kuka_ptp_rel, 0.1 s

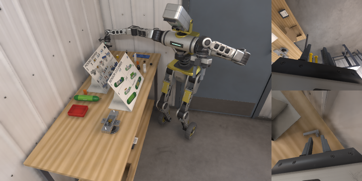R joints 120 104 -117 43 -79 76 -62, 206 -772 922, 34 0 -94, 0 -100 0, 27. L joints 116 65 -81 106 -86 108 33, 426 332 1183, 31 9 -95, 10 99 13, 39. Torso joints 423. Base. Camera 1361 687 1883, -56 -53 -63, -64 77 -7

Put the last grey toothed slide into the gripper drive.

R: PTP_REL {A1 0.77, A2 -0.63, A3 -2.61, A4 -0.73, A5 1.53, A6 -1.11, A7 -0.33}
L: PTP_REL {A1 -0.01, A2 -0.05, A3 -0.01, A4 -0.04, A5 -0.01, A6 0.00, A7 0.01}
